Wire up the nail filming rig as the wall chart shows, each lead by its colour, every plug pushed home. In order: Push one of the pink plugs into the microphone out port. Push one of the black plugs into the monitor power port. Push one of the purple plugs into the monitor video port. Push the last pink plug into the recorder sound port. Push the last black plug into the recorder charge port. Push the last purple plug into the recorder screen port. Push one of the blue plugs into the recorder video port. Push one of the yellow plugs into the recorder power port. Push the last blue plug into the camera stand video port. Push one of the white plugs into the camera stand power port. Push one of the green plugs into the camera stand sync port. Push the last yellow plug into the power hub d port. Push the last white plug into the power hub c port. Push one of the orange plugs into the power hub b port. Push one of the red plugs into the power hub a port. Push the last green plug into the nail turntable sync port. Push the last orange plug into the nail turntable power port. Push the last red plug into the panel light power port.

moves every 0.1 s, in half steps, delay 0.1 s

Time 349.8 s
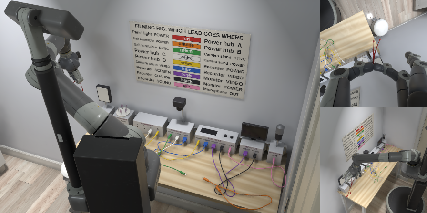C536 R377722628501597524435482574000t500489659i530594676m500507661r470595676e389645513

hold
hold
hold
hold
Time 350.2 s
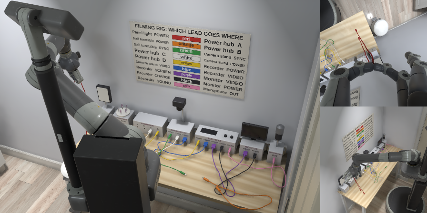C536 R377722628501597524435482574000t500489659i530594676m500507661r470595676e389645513

hold
hold
hold
R502502498
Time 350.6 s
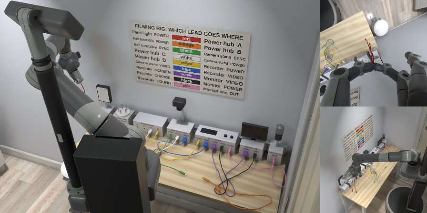C536 R377722628501597524435482574000t500489659i530594676m500507661r470595676e389645513

R505508495
R509514491498500500500
R512520488
R515530484496500497500
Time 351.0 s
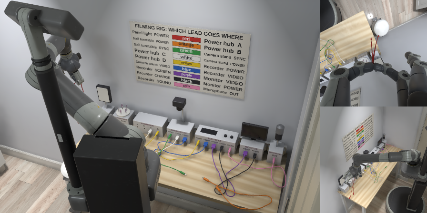C536 R379724626502597524435483574000t500489659i530594676m500507661r470595676e388645512

R517534480
R515536482496500499500
R515534484
R512532488498500500500
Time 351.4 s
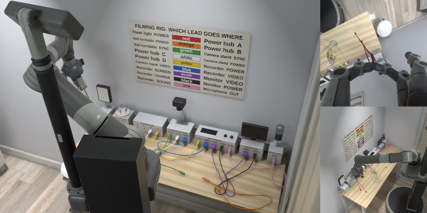C536 R382731623502598521435485574000t500489659i530594676m500507661r470595676e387646511

R507528491498500500500
R505526495
R505526497498498500500
R505526495
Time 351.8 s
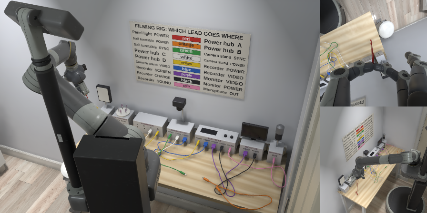C536 R383739621502598520434486574000t500489659i530594676m500507661r470595676e386648511

R507528493498500500500
R514536488
R523544481498500500500
R533556467
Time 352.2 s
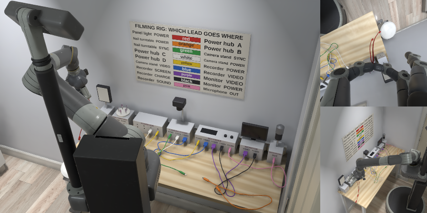C536 R386746619503598518434488574000t500489659i530594676m500507661r470595676e385649511

R541568458498500500500
R550578449496500499500
R559584444496500499500
R562588441496500499500
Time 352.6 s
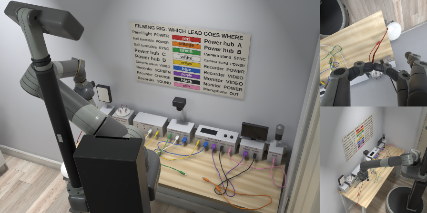C536 R394760610503599517434489574000t500489659i530594676m500507661r470595676e384650510

R562588441496500499500e491516505
R560588440496500499500
R560588440496500499500
R562588441496500499500
